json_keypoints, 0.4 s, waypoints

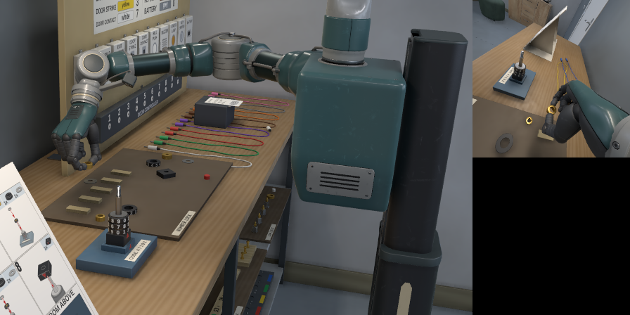R 554 -113 120, -21 6 -98, 16 99 3, 8, tips 18 29 106, 18 60 108, 7 44 66, -10 42 59, -21 41 53. Base. Camera 16 1088 605, 17 -93 -32, -98 -20 6
{"arm": {"points": [579.1, -120.5, 237.4, 551.7, -126.6, 119.9, 556.1, -99.3, 120.7], "thumb": [17.9, 29.3, 105.7], "index": [18.0, 60.3, 107.8], "middle": [6.6, 43.6, 66.1], "ring": [-9.6, 42.0, 59.2], "little": [-21.2, 40.5, 53.4]}, "base": [0.0, 0.0, 0.000]}

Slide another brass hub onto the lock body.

{"arm": {"points": [558.8, -85.1, 252.0, 537.3, -102.3, 134.5, 530.3, -78.1, 135.0], "thumb": [17.9, 30.5, 105.2], "index": [19.0, 57.0, 106.0], "middle": [6.6, 43.5, 66.6], "ring": [-9.8, 41.6, 59.0], "little": [-20.7, 40.0, 53.6]}, "base": [-0.1, -0.1, 0.000]}
